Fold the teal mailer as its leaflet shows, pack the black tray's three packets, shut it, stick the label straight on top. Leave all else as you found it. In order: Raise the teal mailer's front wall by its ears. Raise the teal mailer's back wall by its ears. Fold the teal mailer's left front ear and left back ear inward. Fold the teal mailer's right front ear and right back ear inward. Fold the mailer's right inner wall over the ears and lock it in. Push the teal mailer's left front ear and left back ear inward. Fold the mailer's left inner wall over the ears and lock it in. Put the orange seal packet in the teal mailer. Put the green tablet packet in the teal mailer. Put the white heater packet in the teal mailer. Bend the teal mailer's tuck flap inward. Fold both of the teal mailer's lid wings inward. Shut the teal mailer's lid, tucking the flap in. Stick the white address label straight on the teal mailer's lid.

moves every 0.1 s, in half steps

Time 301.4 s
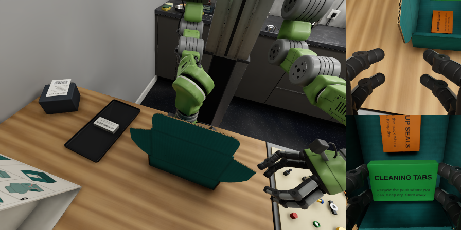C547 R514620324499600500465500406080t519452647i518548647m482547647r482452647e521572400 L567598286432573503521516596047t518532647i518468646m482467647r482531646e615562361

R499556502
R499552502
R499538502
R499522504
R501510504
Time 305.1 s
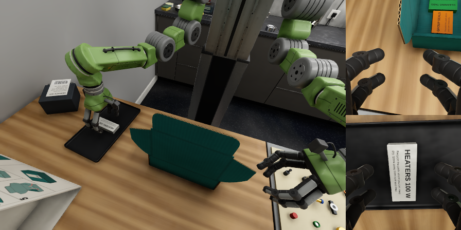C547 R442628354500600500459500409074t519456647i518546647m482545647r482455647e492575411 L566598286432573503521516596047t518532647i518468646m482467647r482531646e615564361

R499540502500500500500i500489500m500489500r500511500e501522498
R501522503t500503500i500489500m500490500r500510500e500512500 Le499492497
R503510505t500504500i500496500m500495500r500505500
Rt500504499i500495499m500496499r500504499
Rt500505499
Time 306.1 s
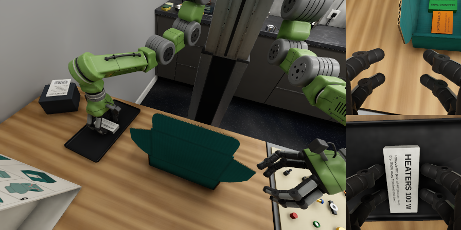C547 R442633354500600500459500409041t519471646i518528646m482527646r482472646e492578412 L567598286432573503521516596047t518532647i518468646m482467647r482531646e615563361

Rt500510500i500496500m500496500r500504500
R501498503t500501500i500499500m500499500r500501500
Rt500503498i500493498m500492498r500506498
Rt500506497i500486496m500487496r500511496
Rt500510497i500484495m500484495r500515495
Rm500485496r500514496
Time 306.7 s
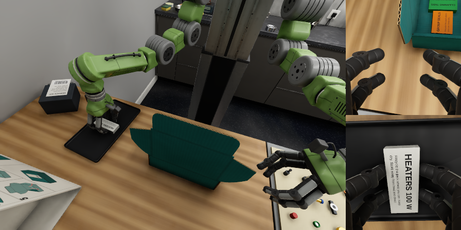C547 R442633354500600500459500409035t519474646i518525646m482525646r482475646e492578412 L566598286432573503521516596047t518532647i518468646m482467647r482531646e615563361

R501496503i500486496
R501486503
R504468501
R518432497500498500500
R537406488
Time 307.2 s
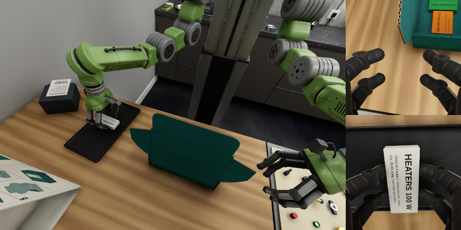C547 R444623353500600500459500409035t519474646i518525646m482525646r482475646e493575411 L566598286432573503521516596047t518532647i518468646m482467647r482531646e615563361

R572416478500498500500
R606446470
R623464463500496500500
R624470459e549484492
R622478458501496498500e545488485
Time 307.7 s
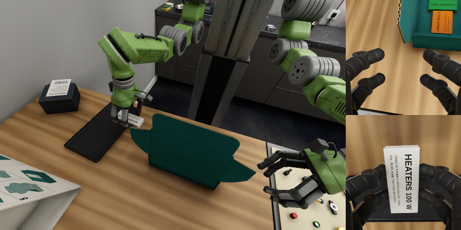C547 R469611345499600500461500408035t519474646i518525646m482525646r482475646e505568411 L567598286432573503521516596047t518532647i518468646m482467647r482531646e615562361

R621486454e543490476
R620494449501498498500
R619498449501498498500
R619498447501496498500
R619500447
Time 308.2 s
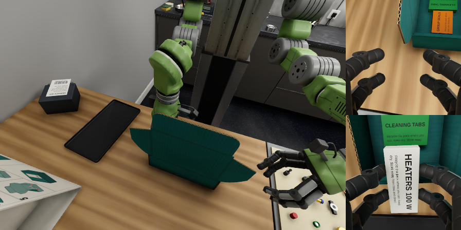C547 R503610329499600501464501407035t519474646i518525646m482525646r482475646e516565404 L567598286432573503521516596047t518532647i518468646m482467647r482531646e615562361

R616510450498498499500
R607520458498498499500
R568514475e524508476 Le499498496
hold
R499498502
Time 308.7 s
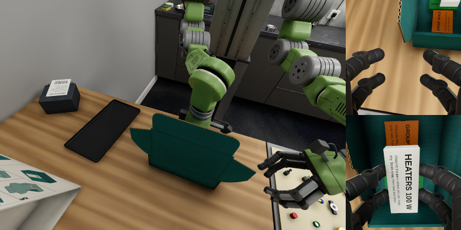C547 R522613321499600501465501406035t519474646i518525646m482525646r482475646e524564397 L567598286432573503521516596047t518532647i518468646m482467647r482531646e615562361

hold
R497504503
R501528503
R506552500
R504564499
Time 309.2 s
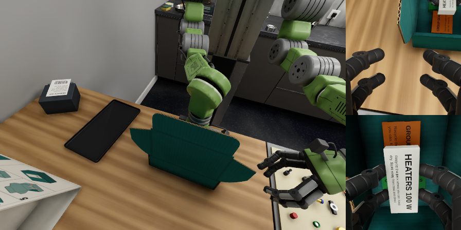C547 R522620321500600501465501406035t519474646i518525646m482525646r482475646e524567397 L567598286432573503521516596047t518532647i518468646m482467647r482531646e615562361

R501562503
R499546504
R499526504
R499508504498500499500
R499502504
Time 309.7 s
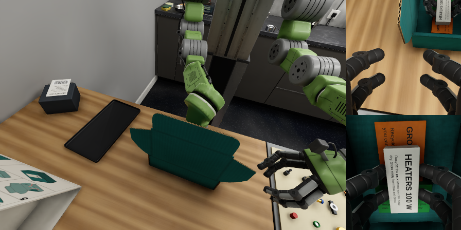C547 R522629321500600500465500406035t519474646i518525646m482525646r482475646e524572398 L567598286432573503521516596047t518532647i518468646m482467647r482531646e615562361

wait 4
R497498503
hold
hold
hold
R499500504t500505499i500493499m500493499r500507499
Rt500501500i500499500m500499500r500501500
R499498504t500499500i500501500m500501500r500499500
